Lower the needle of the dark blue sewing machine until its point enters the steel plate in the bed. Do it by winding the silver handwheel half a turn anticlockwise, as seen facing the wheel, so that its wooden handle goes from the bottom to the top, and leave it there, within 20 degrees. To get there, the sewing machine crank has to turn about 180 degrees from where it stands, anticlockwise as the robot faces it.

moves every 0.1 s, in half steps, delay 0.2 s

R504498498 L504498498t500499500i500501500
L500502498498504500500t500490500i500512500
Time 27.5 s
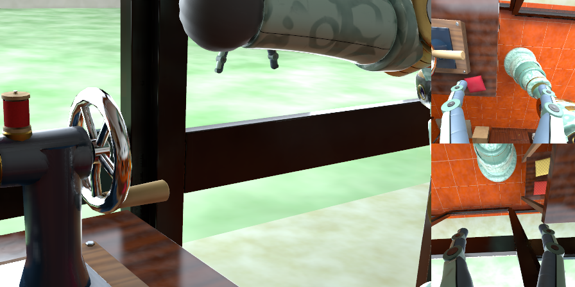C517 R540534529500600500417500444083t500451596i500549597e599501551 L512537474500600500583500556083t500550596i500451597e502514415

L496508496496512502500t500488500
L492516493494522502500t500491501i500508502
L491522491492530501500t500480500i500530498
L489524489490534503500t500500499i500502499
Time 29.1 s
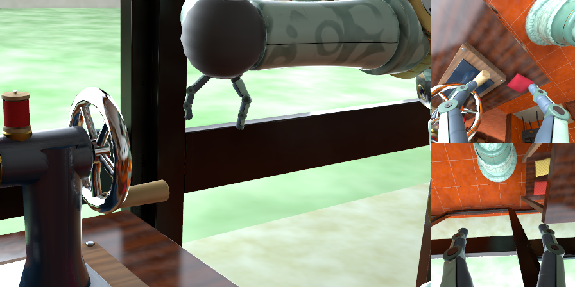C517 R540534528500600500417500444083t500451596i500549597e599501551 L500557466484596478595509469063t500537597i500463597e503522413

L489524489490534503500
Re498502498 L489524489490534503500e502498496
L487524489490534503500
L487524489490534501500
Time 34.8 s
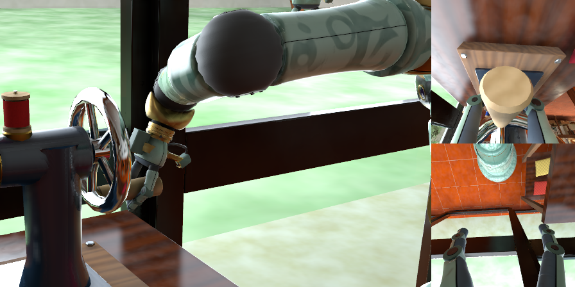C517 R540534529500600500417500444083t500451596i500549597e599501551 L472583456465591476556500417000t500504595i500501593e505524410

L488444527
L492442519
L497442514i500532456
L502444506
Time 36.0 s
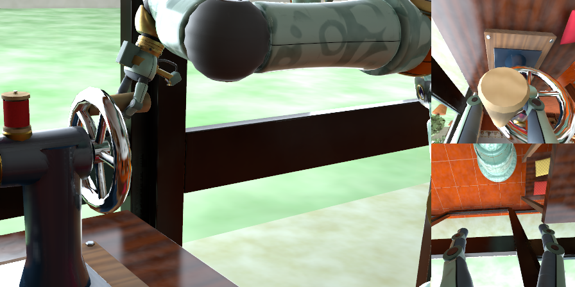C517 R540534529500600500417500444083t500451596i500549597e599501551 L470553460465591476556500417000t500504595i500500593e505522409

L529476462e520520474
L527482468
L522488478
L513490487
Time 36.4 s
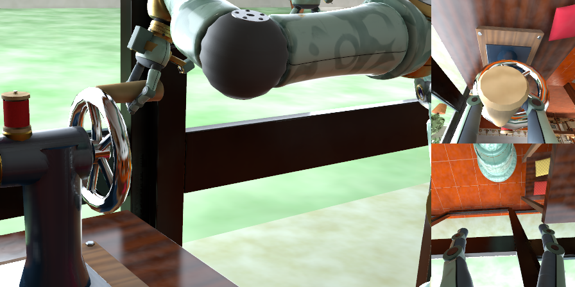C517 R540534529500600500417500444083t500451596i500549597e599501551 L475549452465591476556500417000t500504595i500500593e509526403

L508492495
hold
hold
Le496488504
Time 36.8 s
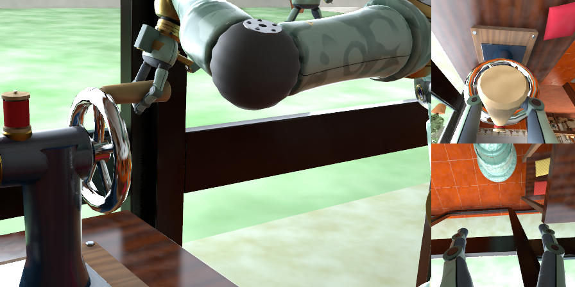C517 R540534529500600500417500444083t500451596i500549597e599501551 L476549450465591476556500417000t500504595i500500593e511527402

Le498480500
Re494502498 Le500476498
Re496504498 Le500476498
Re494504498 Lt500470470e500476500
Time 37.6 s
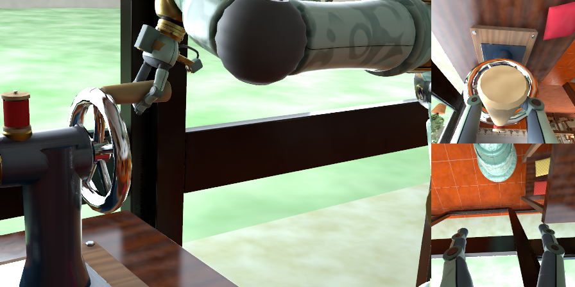C517 R540534529500600500417500444083t500450596i500549597e599501551 L476549450465590476556500417000t500504595i500500593e512519401

Le500472504
Le502472502
Le502470504
Le504464504
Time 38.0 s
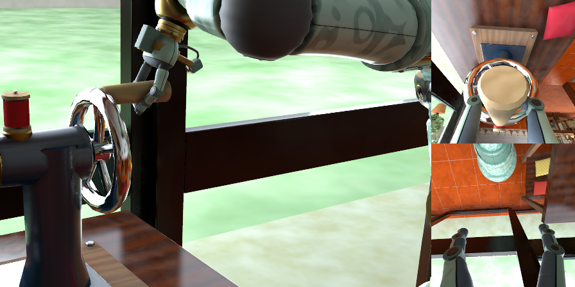C517 R540534529500600500417500444083t500450596i500549597e599501551 L476549450465591476556500417000t500504595i500500593e513512400

Le504462506
Le505458508
Le507452513
Le507450517
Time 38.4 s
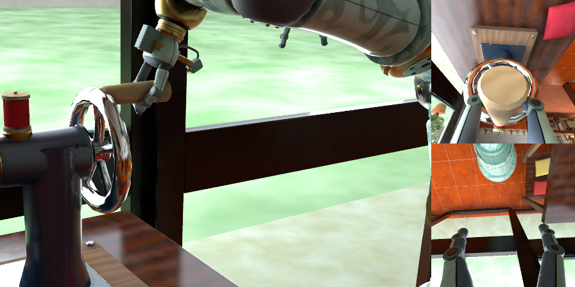C517 R540534529500600500417500444083t500450596i500549597e599501551 L476549450465591476556500417000t500504595i500500593e514503401

Le510442521
L504498498t500475479i500529469e510442525
L504500498t500490495i500513492e505466518
L504500498t500501500i500499500
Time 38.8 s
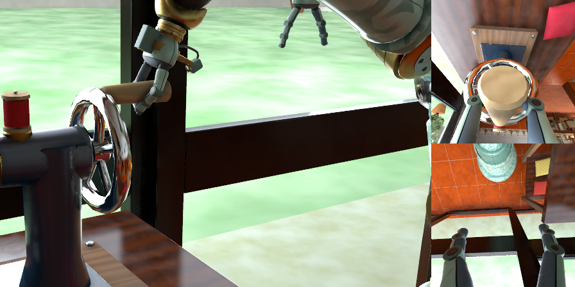C517 R540534529500600500417500444083t500451596i500549597e599501551 L476549450465590476556500417000t500504595i500500593e517490405

L504500498t500503500i500498500
L506500500t500505500i500497500
L508500503t500516500i500481501
L510500505t500520501i500471502
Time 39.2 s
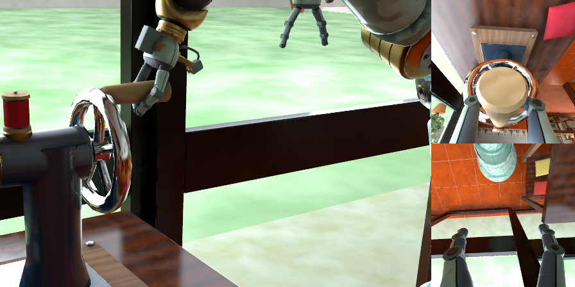C517 R540534528500600500417500444083t500450596i500549597e599501551 L477549450465590476556500417000t500507596i500497594e517489406

L519498512i500477502
L533496519t500509500i500488501
L552496530
L567494543t500502500
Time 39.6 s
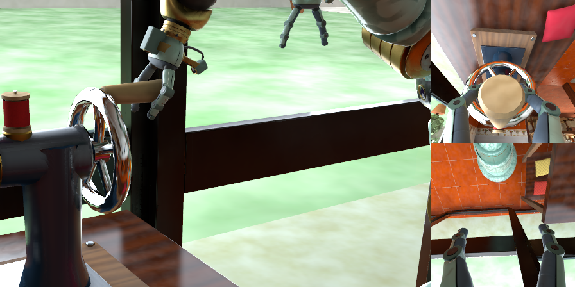C517 R540534529500600500417500444083t500450596i500549597e599501551 L480549452465591476556500417041t500526597i500473596e516489407

L576490550
L576488548
L565488539e475496540
L548488530e489474539
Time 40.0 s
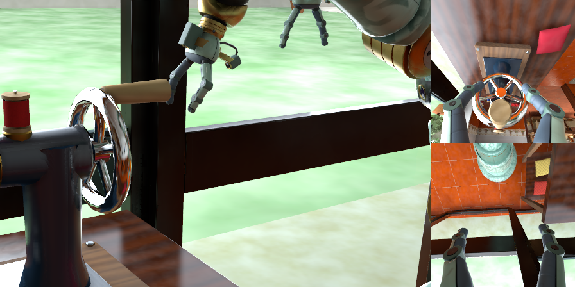C517 R540534529500600500417500444083t500450596i500549597e599501551 L494548462465590476556500417045t500528597i500472597e510492413

L527492516e498478526
Le499492510
hold
L502498498
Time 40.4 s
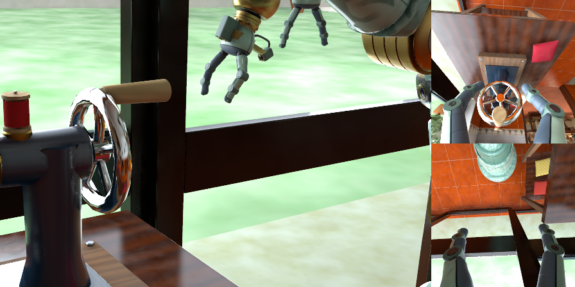C517 R540534529500600500417500444083t500450596i500549597e598501551 L502546467465591476556500417045t500529597i500472597e509488418

hold
hold
hold
hold
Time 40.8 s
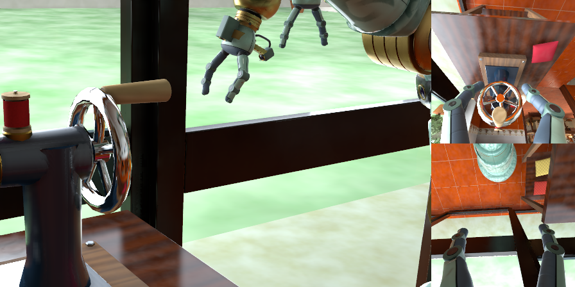C517 R540534529500600500417500444083t500450596i500549597e599501551 L502546467465591476556500417045t500529597i500472597e509488418

hold
hold
hold
hold
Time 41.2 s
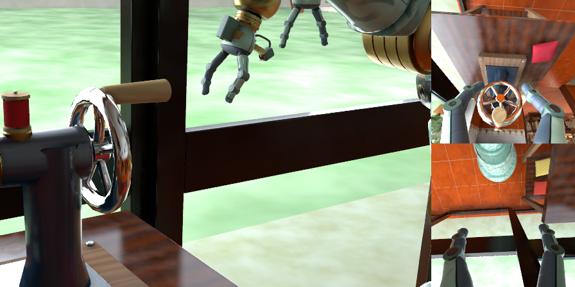C517 R540534529500600500417500444083t500450596i500549597e599501551 L502546467465591476556500417045t500529597i500472597e509488418

hold
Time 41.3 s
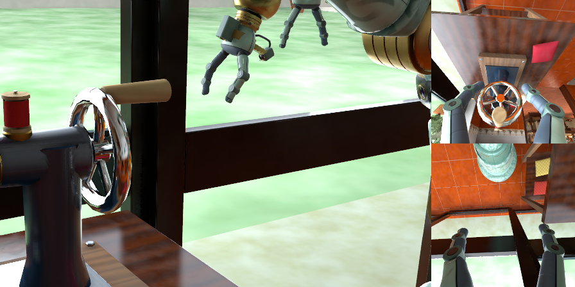C517 R540534529500600500417500444083t500450596i500549597e599501551 L502546467465591476556500417045t500529597i500472597e509488418

hold
hold
hold
hold
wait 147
done
